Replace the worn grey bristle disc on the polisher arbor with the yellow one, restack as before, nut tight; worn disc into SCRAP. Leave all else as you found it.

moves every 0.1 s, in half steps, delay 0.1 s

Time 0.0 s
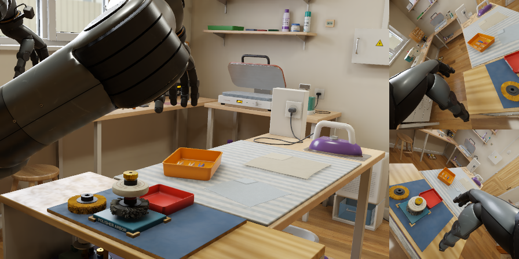C511 R488532475501600501530499595096t517487622i529606624m506607625r482607621e484504363 L396526536500600500469500405096t517513622i529394623m506393625r482393621e309521493

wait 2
Rr501490501
Rr504458495
Rr505437468
Rr503449449
Rr501478455
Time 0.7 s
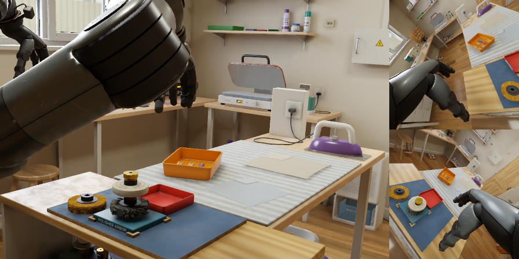C511 R488532475501600501530499595096t517487622i529606624m506607625r486562613e484504363 L396526536500600500469500405096t517513622i529394623m506393625r482393621e309521493

Rr500497477
Rr500500492
Rr500500497
R498502503500502500500t500506502i499494501m500494500
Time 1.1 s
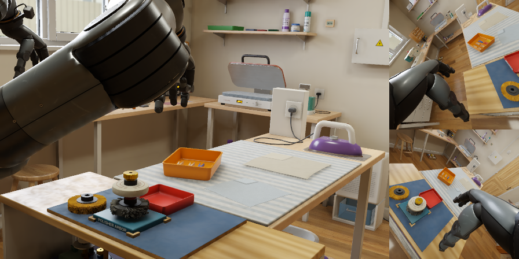C511 R488532475501600501530499595096t517487622i529606624m506607625r487540568e484504363 L396526536500600500469500405096t517513622i529394623m506393625r482393621e309521493

R492508509500506500500t500511502i499489501m500488500
R484518523500514500500t500512502i499489501m500488500 L500500500
R474528536498522499500t500512500i499488500m500488500
R467538546497528501500t500509500i499488500m500488500
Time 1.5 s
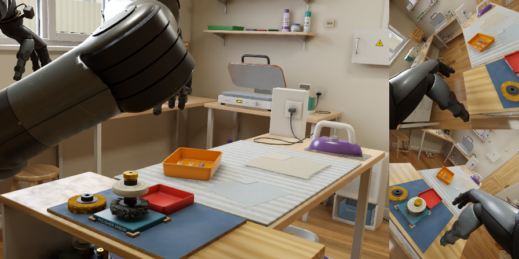C511 R486534477501600501536499593082t517497624i528595625m506596625r487540567e487507366 L396526536500600500469500405096t517513622i529394623m506393625r482393621e310521493

R464542555499532502500t500509500i499489500m500488500
R459544559500536500500t500511500i500495500m500489500
R455544559499536497500i500495500m500495500
R453542558499536497500t500501500i500497500
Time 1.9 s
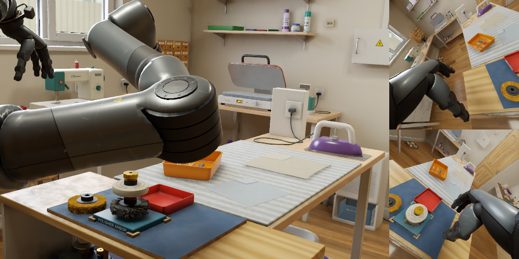C511 R479542489499600500557500582056t517509624i527583625m506582625r487540567e497527389 L396526537500600500469500405096t517513622i529394623m506393625r482393621e309521493

R456542557500536500500t501513498i499489499m500492498r500500498
R463542550500536500500t500502500i500498500m500499500r500500499e482518583
R471538541500536500500t500510498i500495499m500495499r500500499e481502566
R477544530501526498500t499496500i500504500m500503501r500500501e486494543
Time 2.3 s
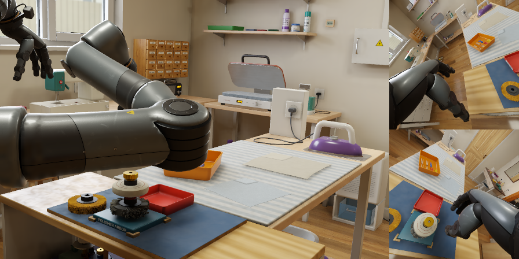C511 R469552501500600500578500563039t518519623i526575624m506576624r487540566e495535411 L396526537500600500469500405096t517513622i529394623m506393625r482393621e309521493

R480560525e493494519
R488558516500502500500e499504506
R497542505
R500522500
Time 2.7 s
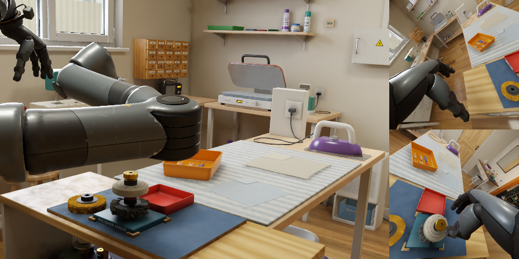C511 R465563507500600500585500553045t517516623i526578624m506578625r487540566e492534418 L395526536500600500469500405096t517513622i529394623m506393625r482393621e309521493

hold
R498500499
hold
hold
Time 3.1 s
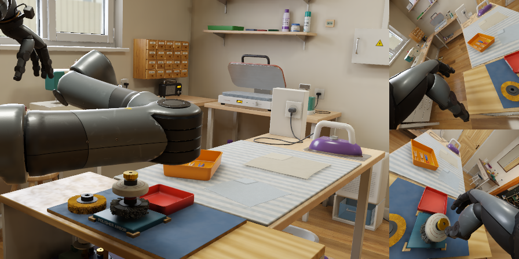C511 R465566507500600500585500553046t516516623i526579624m506578625r487540566e492536417 L396526536500600500469500405096t517513622i529394623m506393625r482393621e309521493

hold
R500506500
R499514497
R498528496
R496536495
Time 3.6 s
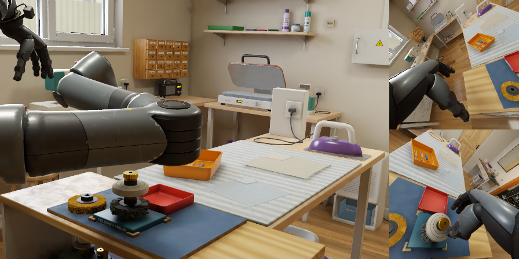C511 R465568507500600500585500553046t516516623i526579624m506578625r487540566e492536417 L396526536500600500469500405096t517513622i529394623m506393625r482393621e309521493

R498536496
R498532499
R498524499
R498518499t500504500i500498500m500497500
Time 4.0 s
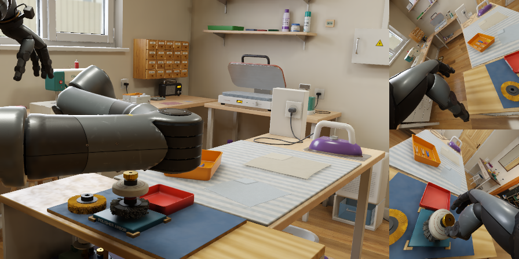C511 R464575506500600500585500553046t516516623i526579624m506578625r487540566e493539416 L396526536500600500469500405096t517513622i529394623m506393625r482393621e309521493

R500512500t500509500i499492500m500491500
R500506500t500511500i499488500m500489500
R500502500t501506499i500497500m500497499
Rt500498500i500499500m500498500
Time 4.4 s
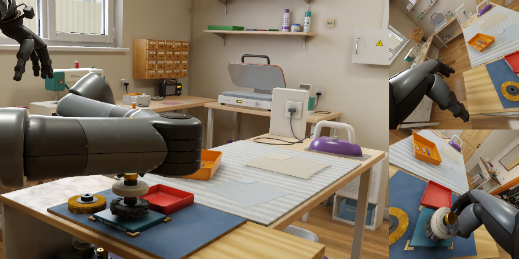C511 R464578506500600500585500553032t516523623i526571625m506571625r487540567e493540416 L396526536500600500469500405096t517513622i529394623m506393625r482393621e309521493

Rt501508498i500495499m500495498r500500499
Rt502519496i499489498m500489497r500500497
Rt503527492i499485496m500486495
Rr500500497
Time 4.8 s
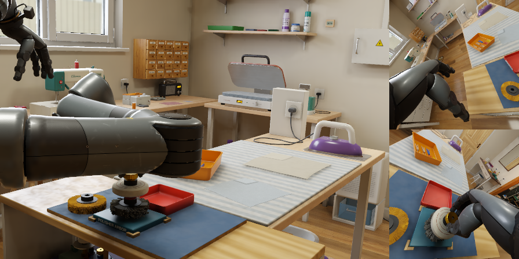C511 R464578506500600500585500553028t516525623i526569624m506568624r487540565e493541416 L396526536500600500469500405096t517513622i529394623m506393625r482393621e309521493

Rt503527491i499486496m500486495r500500497
Rr500500497
R501500498500498500500t503526492r500500497
R501500498500484500500
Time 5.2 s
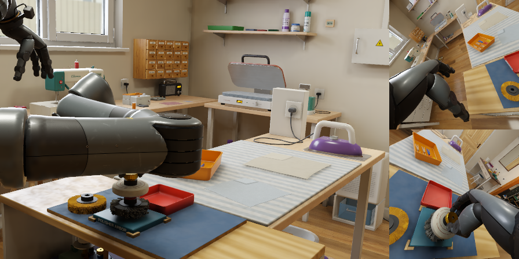C511 R464578506500600500584500554027t516525623i526569624m506568624r487540561e493541416 L396526536500600500469500405096t517513622i529394623m506393625r482393621e309521493

R500500500500466500500t503527491r500501497
R500500500502436501500e521480443
R501500498501410503500
R501500498501398503500r500501499
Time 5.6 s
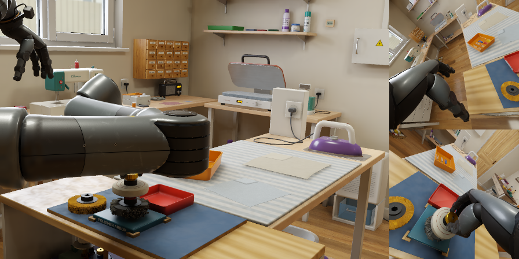C511 R464578506500600500559500580027t516525623i526569624m506568624r487541558e495538409 L396526536500600500469500405096t517513622i529394623m506393625r482393621e309521493

R500500500502396501500
R500500500502402501500
R502498501501408503500
R502498501501410503500
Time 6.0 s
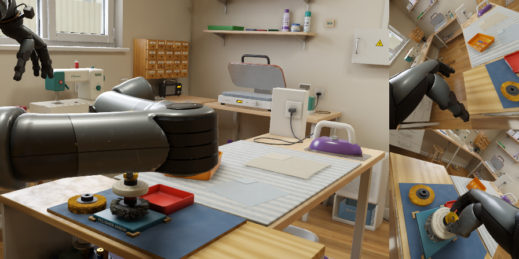C511 R464578506501600500488500599027t517525623i526569624m506568624r487542557e497534397 L396526536500600500469500405096t517513622i529394623m506393625r482393621e309521493

R502498501502408501500
R499498502502406501500
R499498502499400502500e488528570
R499498502499396502500
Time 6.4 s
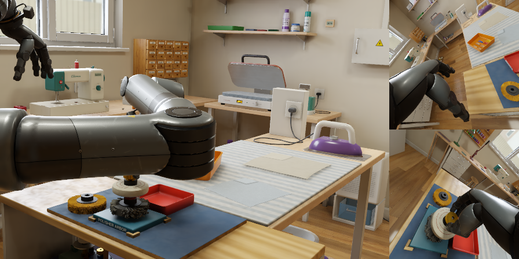C511 R465578506501600500426500568027t517525623i526569624m506568624r487542557e497536402 L396526536500600500469500405096t517513622i529394623m506393625r482393621e309521493

R498496503499394502500
R498496503499396502500
R496496502500394500500e450504598
R497496501500406500500t501515496i499492498m500493497
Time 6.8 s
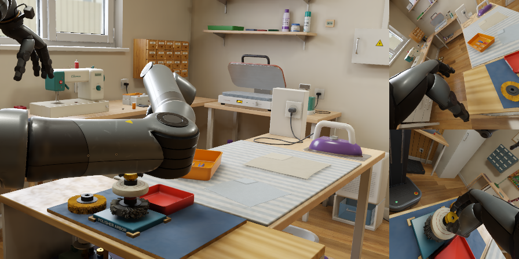C511 R465578506500600500400500495026t517525623i526569624m506568624r487542557e490542422 L396526536500600500469500405096t517513622i529394623m506393625r482393621e309521493

R496496502500428500500t500501500i500499500m500499500e460482562
R497496501498454499500t500499500i500501500m500501500e475472537
R497496501498480499500t499499500i500501500m500502500
Rt499499500i500501500m500502500
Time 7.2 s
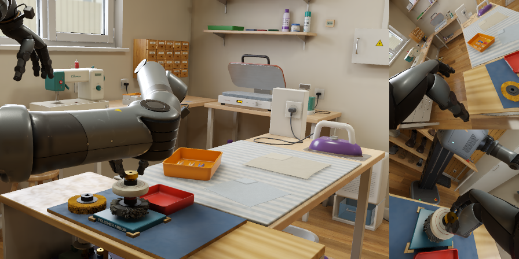C511 R464578507500600501413500451030t518523623i526571625m506569625r487542557e482539435 L396526536500600500469500405096t517513622i529394623m506393625r482393621e310521493

Rt499498500i500502500m500503500
Rt499493500i501507500m500507500r500499503
Rt499493500r500499505
Rt499496500i500503500r500499505
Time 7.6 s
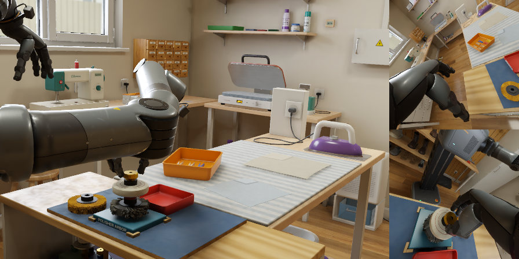C511 R464578507500600500413500450040t517518624i526576625m506574624r487541559e482538436 L396526536500600500469500405096t517513622i529394623m506393625r482393621e310521493

Rt500499500r500499506
R501500498500506500500
R501500498500522500500r500500503
R499500497500546500500
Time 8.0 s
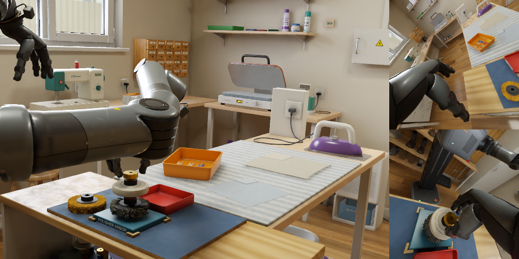C511 R464578507500600500411500454044t517516624i526577625m506577624r487540565e482538435 L396526537500600500469500405096t517513622i529394623m506393625r482393621e310521493

R499500497498578499500r500500501
R499500497500600500500
R499500497500606500500e547482400
R499498497500606500500
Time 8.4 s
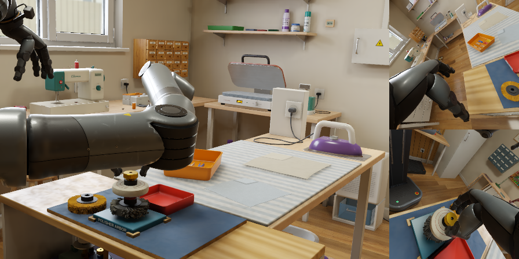C511 R464578506501600500401501514044t517516624i526577625m506577624r487540566e490539422 L396526537500600500469500405096t517513622i529394623m506393625r482393621e310521493

R498500499500606500500
R498502499500604500500
R500500500503596499500
R500500500503592499500
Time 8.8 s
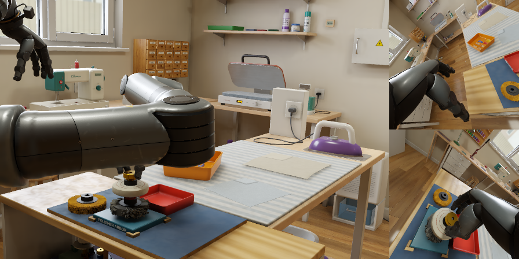C511 R464578506500600499441501580044t517516624i526577625m506577624r487540566e496532403 L396526536500600500469500405096t517513622i529394623m506393625r482393621e310521493

R498500499501590498500
R497500501501588498500
R499500502501592498500
R499502502500602500500e496514542
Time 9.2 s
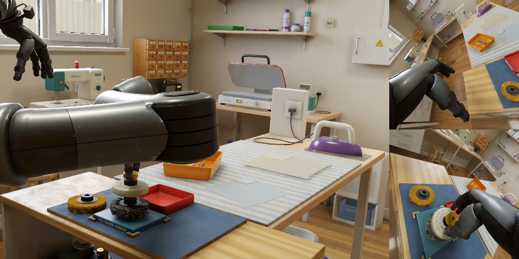C511 R464578506500600499505501600044t517516624i526577625m506577624r487540566e497529397 L396526536500600500469500405096t517513622i529394623m506393625r482393621e310521493

R501500503501606498500
R501500503499606497500
R501500503499608497500e473520594
R499500502497608498500t500501500i500499500
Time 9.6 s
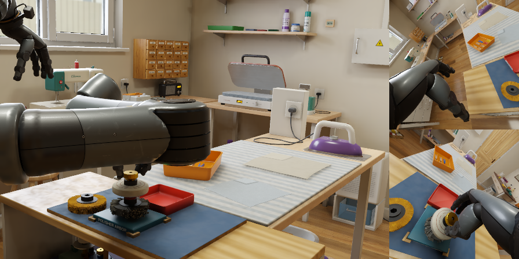C511 R464578507499600501575500566044t517516624i526577625m506577624r487540566e495534409 L396526536500600500469500405096t517513622i529394623m506393625r482393621e309521493

R500500500497606498500t500505500i500495500m500495500e459488590
R498500499497606498500e452450583
R501496498498606496500t500505500i500495500m500495500e446432573
R501496498499608497500t500504500i500495500m500495500e442430565
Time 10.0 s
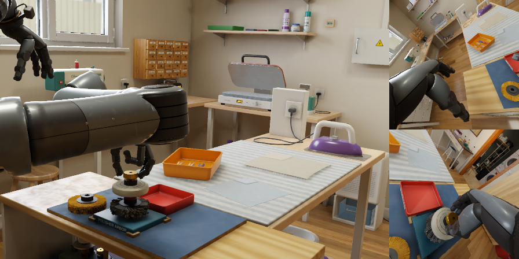C511 R464578507499600500600501491036t517520624i526573625m506572624r487540566e487531428 L396526536500600500469500405096t517513622i529394623m506393625r482393621e309521493

R500496500499592497500t500504500i500495500m500495500e447440549
R501496498498568499500t500499500i499495500m500495500e459458533
R501498498500530500500t500501500i500499500m500499500e476468513
R500498500500490500500t501507499i500497499m500498499r500500499e489464495
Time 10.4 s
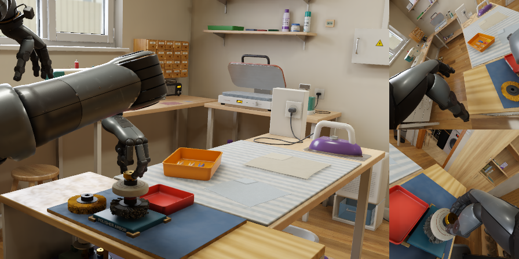C511 R465578507500600500577500436031t516521624i525568625m506568625r487540566e476518439 L396526537500600500469500405096t517513622i529394623m506393625r482393621e309521493

R498498499500450500500t502515497i500495498m500495498r500500497e499450478
R500498500502416501500t502517496i499493498m500493497e520454456
R500498500501398503500t501516496r500500497
R501498498499392502500i499492498m500492497r500500497
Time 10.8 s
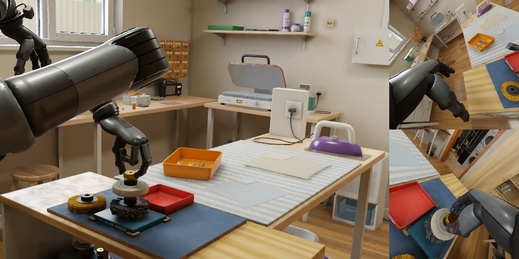C511 R464578507500600500597500476028t517524623i525568624m506568624r487540564e476509434 L395526537500600500469500405096t517513622i529394623m506393625r482393621e309521493

R501500498500394500500r500500497
R501500498502394501500t500516496m500493498r500500497
R501498498501394503500
R501500498501394503500r500501497
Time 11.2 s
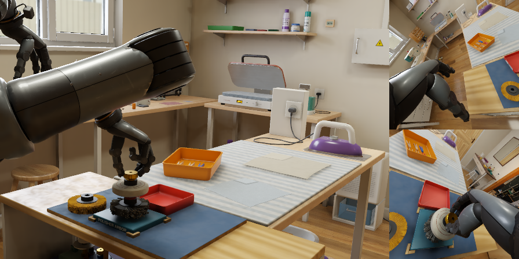C511 R464578507500600500584500555027t518524623i525567624m506568624r487540560e487509418 L396526537500600500469500405096t517513622i529394623m506393625r482393621e309521493

R501500498501394503500e525508417
R502500497501394503500
R502500497501402503500r500501499
R502498497501414503500
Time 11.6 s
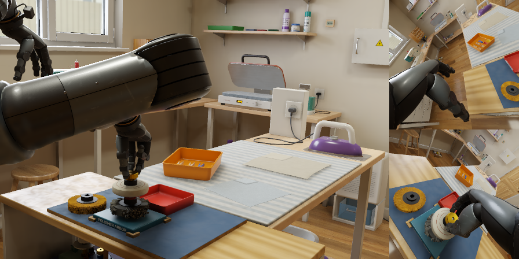C511 R464578506501600499518501598027t517524623i525568624m506568624r487541558e493511401 L396526537500600500469500405096t517513622i529394623m506393625r482393621e309521493

R504500498501424503500
R504500498501426503500
R503498499499426502500
R503498499499426502500e504528533
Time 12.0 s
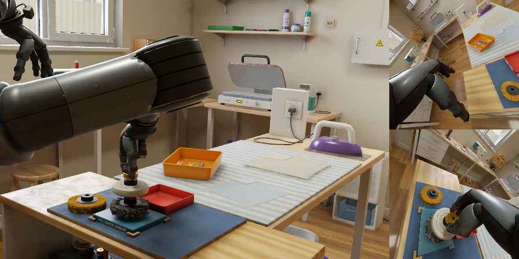C511 R464578506501600500460500591027t517524623i525568624m506569625r487542557e493512398 L395526536500600500469500405096t517513622i529394623m506393625r482393621e309521493

R503498499499414502500e506548544
R503498499498400503500
R502498501498394503500
R500496500499392502500
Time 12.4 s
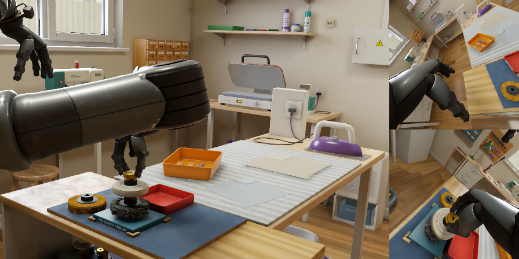C511 R464578506501600500411501545027t517525623i525568624m506569625r487542557e493520408 L396526536500600500469500405096t517513622i529394623m506393625r482393621e309521493

R500496500499394502500e463526599
R500498500498396503500t500512498i500493499m500493498r500501499
R500496500497416501500t500504499i500497499m500497499r500501500
R500496500497442501500t500499500i500501500m500501500r500499500
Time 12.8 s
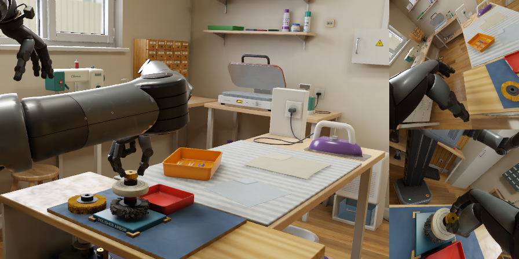C511 R465578506500600501405500469028t517524623i525568625m506569625r486543557e486526428 L396526537500600500469500405096t517513622i529394623m506393625r482393621e310521493

R498498499497482501500t500499500i500501500r500499501e486498519
R498498499498522499500t500498500i500502500m500502500
R499498497500560500500t500498500i500502500m500502500
R499500497500590500500t500495500i500505500m500505500r500500501e544486424
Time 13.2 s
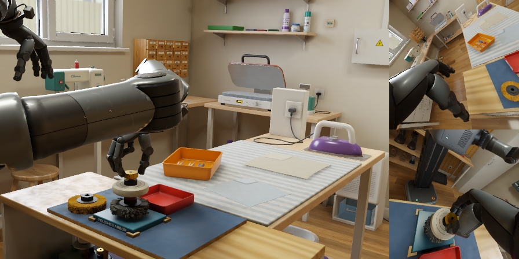C511 R464578506501600500406501467033t517522624i526571625m506571625r487542557e483526432 L396526537500600500469500405096t517513622i529394623m506393625r482393621e309521493

R498500499500604500500t500494500i501506500m500506500r500499504
R498498499499608502500t500496500r500499505e534470406
R498500499499608502500r500499506
R498500499500606500500r500499505
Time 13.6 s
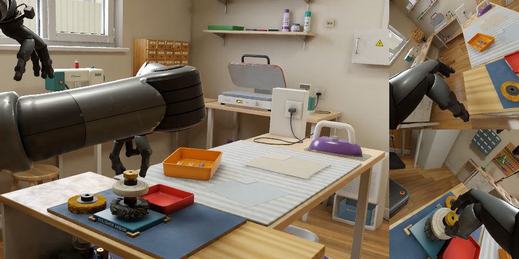C511 R465578506501600499410501543044t517516624i526577625m506577625r487541562e492522414 L396526536500600500469500405096t517513622i529394623m506393625r482393621e309521493

R498500499500598500500e506466433
R498500499502584501500r500500502
R497500501502578501500
R497500501500578500500r500500501
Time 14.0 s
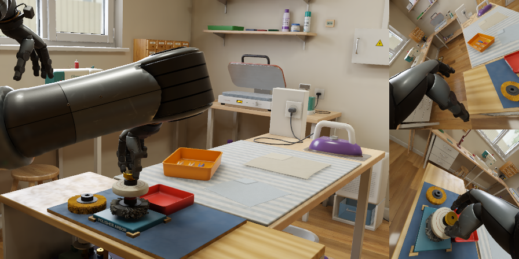C511 R464578506500600499458501591044t517516624i526577625m506577625r487540566e494515399 L396526536500600500469500405096t517513622i529394623m506393625r482393621e309521493

R499500502501580498500
R499500502501584498500
R499500502501592498500
R500500504501600498500e491496553
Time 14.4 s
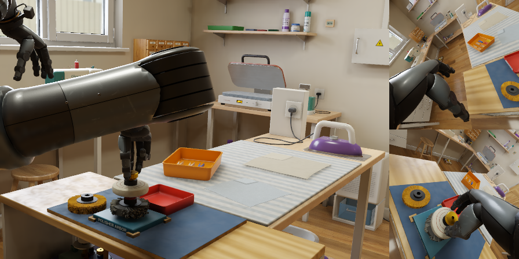C511 R464578506500600499520501598044t517516624i526577625m506577625r487540567e494515398 L396526536500600500469500405096t517513622i529394623m506393625r482393621e309521493

R500500504499604497500
R501498503499606497500
R502500501498608499500e466494590
R502498501498608499500t500505500i500496500m500495500e455486592
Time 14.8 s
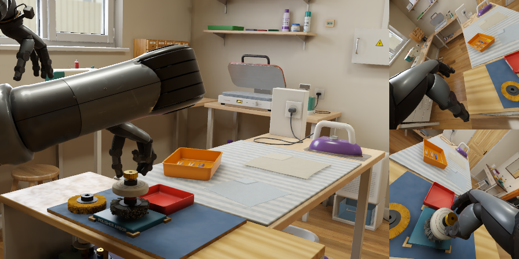C511 R464578506499600500584500555044t517516624i526577625m506577625r487540567e491515412 L396526537500600500469500405096t517513622i529394623m506393625r482393621e309521493

R500498500499608497500i500495500m500494500
R498500499498606496500t499505500i500495500m500494500e448496581
R498502499496606500500t500504500i500495500m500494500e436476574
R500498500497598501500t500499500i500495500m500494500e430458561
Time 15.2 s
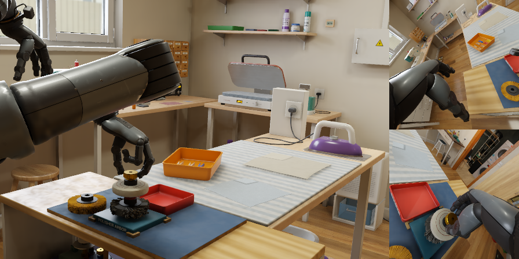C511 R464578507500600501597500477034t517520624i526572625m506571625r487540567e481513430 L396526536500600500469500405096t517513622i529394623m506393625r482393621e309521493

R500496500498576499500i500495500m500494500e440462541
R498496499500548500500i500495500m500499499e458476526
R498496499500522500500i500495500
Rt500505499i500498499m500495498
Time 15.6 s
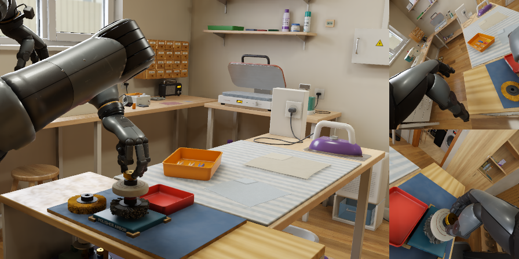C511 R465578507500600500575500433032t517519624i525567625m506569625r487540567e469506440 L396526537500600500469500405096t517513622i529394623m506393625r482393621e310521493

Rt501512498i500496498m500492498r500500497
Rt501517496i499493497m500490497
R497498501500494500500t501511498i500495499m500493498r500500497e497492498
R497498501500480500500r500500497e492478493
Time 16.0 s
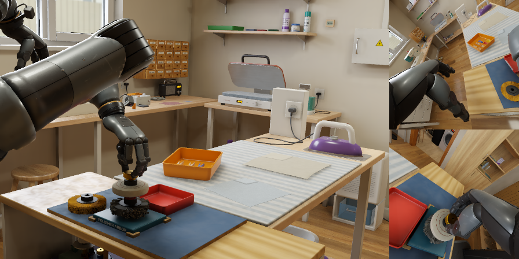C511 R465578507500600500574500433028t517522623i525566624m506567625r487540564e468506440 L396526537500600500469500405096t517513622i529394623m506393625r482393621e310521493

R498498499500456500500r500500497
R500500500500426500500i500494498r500500497e524476461
R500500500500402500500t499509499r500500497
R498500499501394503500t499511498m500492497
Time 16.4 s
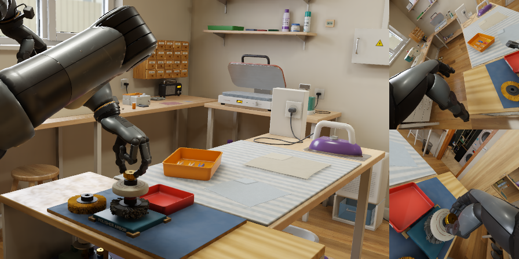C511 R465578507500600500596499471028t518522623i525566624m506567625r487540560e470501435 L396526537500600500469500405096t517513622i529394623m506393625r482393621e310521493

R498500499501394503500t500513497i500494498m500492497r500501498
R498500499502394501500t500515497i499493499m500491497r500501498
R498502499500394500500
R499502497499394502500r500501499
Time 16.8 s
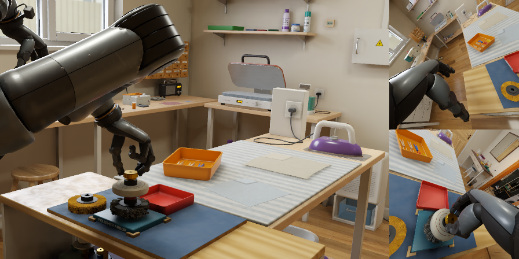C511 R464578507500600500587500550028t518522623i525566624m506567625r487541558e482501419 L396526537500600500469500405096t517513622i529394623m506393625r482393621e309521493

R499502497501394503500t499514497e535520416
R500502496501396503500
R500502496501404503500
R502502497501416503500
